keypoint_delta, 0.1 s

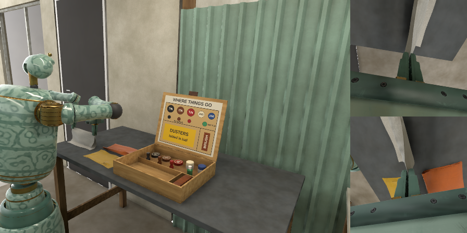R -524 494 1474, -6 100 -8, 58 10 81, 3. L -725 495 1614, -6 100 -7, -58 -9 -81, 3. Base. Camera 599, 1 23 97, 100 -4 0

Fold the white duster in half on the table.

R511512515499498497493499490 L511512516498499497493500489 B500500500
